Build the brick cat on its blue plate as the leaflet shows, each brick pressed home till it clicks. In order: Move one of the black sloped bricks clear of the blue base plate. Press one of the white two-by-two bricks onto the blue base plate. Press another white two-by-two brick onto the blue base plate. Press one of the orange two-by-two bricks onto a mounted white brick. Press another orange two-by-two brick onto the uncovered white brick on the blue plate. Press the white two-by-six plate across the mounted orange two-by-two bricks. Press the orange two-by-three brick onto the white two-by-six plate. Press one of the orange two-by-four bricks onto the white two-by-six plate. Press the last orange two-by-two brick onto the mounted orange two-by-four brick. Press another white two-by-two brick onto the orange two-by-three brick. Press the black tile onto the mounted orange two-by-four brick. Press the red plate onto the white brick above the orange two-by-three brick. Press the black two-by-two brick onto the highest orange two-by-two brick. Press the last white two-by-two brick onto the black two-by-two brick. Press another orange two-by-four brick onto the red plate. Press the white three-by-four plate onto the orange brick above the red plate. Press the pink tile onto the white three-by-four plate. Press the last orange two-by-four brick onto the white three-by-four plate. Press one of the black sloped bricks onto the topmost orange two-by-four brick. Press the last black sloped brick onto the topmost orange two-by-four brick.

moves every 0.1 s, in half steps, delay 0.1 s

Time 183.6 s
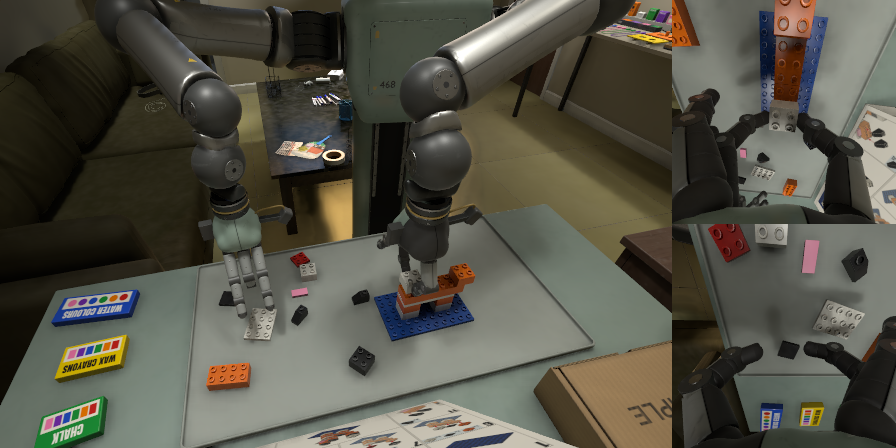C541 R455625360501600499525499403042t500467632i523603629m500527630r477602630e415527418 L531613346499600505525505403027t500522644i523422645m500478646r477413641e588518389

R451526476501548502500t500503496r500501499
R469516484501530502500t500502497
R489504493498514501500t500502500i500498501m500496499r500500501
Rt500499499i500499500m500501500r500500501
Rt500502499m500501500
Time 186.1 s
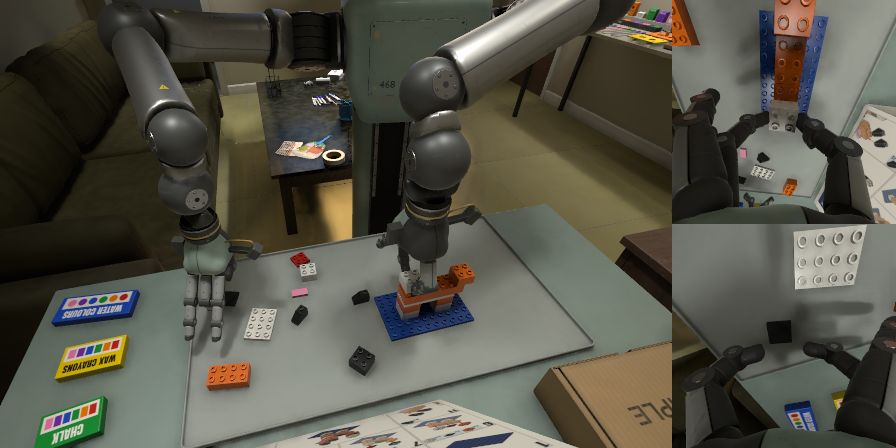C541 R445631355500600500492500400040t500470629i523603629m500528631r477603629e414532417 L531613346499600505525505403025t500521644i523422645m500478646r477412640e588518389

hold
L504504502
L505510501
L505510501
L504506502
L502504503
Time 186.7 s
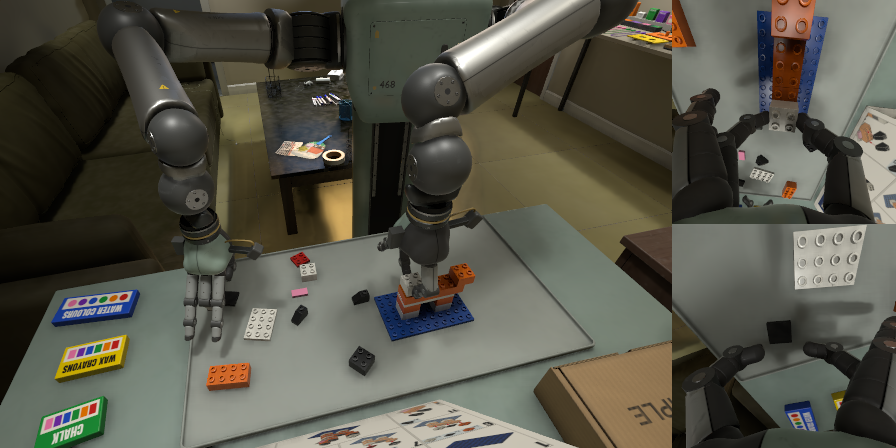C541 R445631355500600500492500400040t500470629i523603629m500528631r477603629e414532417 L531614346499600505525505403025t500521644i523422645m500478646r477412640e589519388

L502506503
L502510503
L502512503
L502516503
L502518503
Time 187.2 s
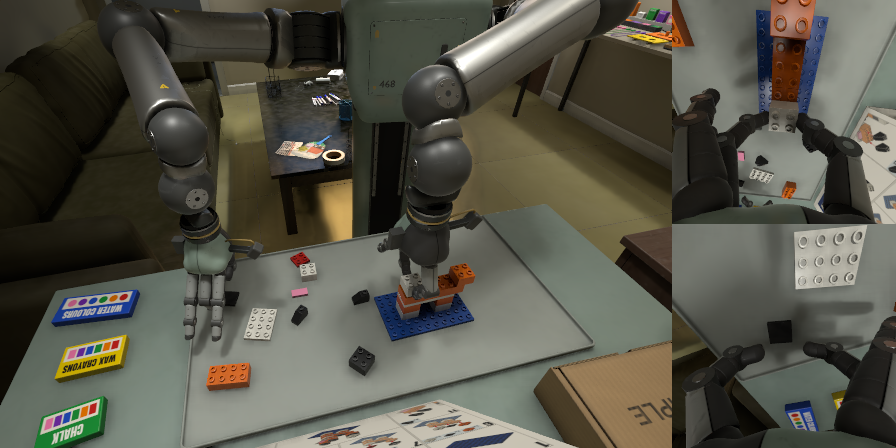C541 R445631355500600500492500400040t500470629i523603629m500528631r477603629e414532417 L532615346499600504525505403025t500521644i523422645m500478645r477412640e589520388

hold
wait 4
L501514506
L501510506
L500502504
L501496506
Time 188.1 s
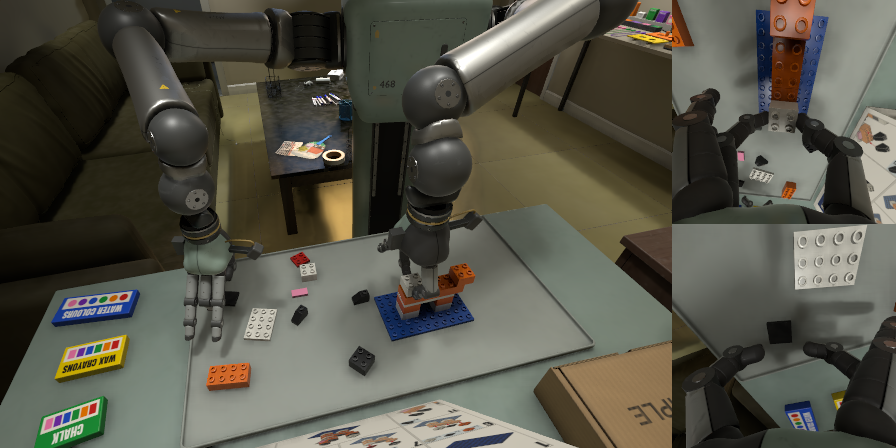C541 R445631355500600500492500400040t500470629i523603629m500528631r477603629e415532417 L532615346499600505525505403025t500520644i523422645m500478645r477412640e589520388

L501492506
L502490503
hold
hold
hold
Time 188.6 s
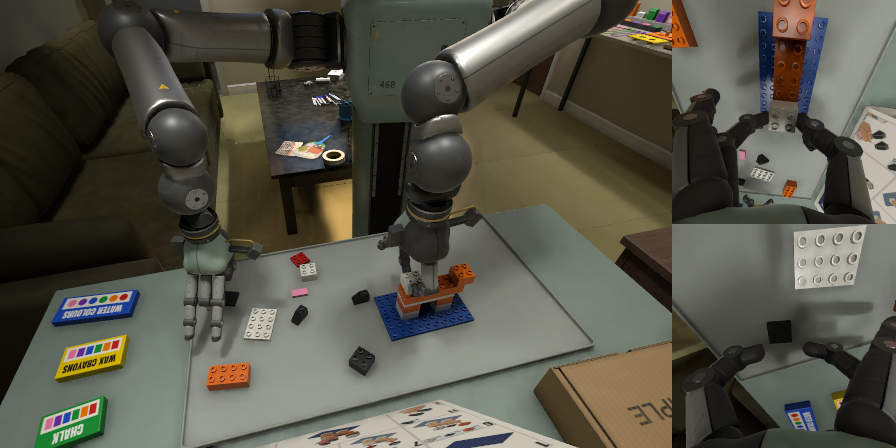C541 R445631355500600500492500400040t500470629i523603629m500528631r477603629e414532417 L531614346499600505525505403025t500521644i523422645m500478645r477412640e589519389

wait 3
L501500502500498500500
L501502502501498502500
L501504502
L501504502
L502506503
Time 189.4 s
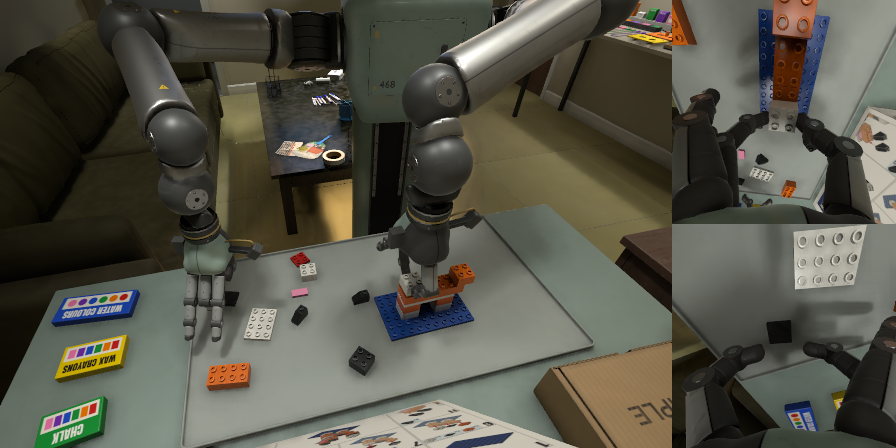C541 R445631355500600500492500400040t500470629i523603629m500528631r477603629e414532417 L531614346498600505526506404025t500521644i523422645m500478645r477412640e589520388

L502508503
L502508503
L504510502
L504514502
L502516503
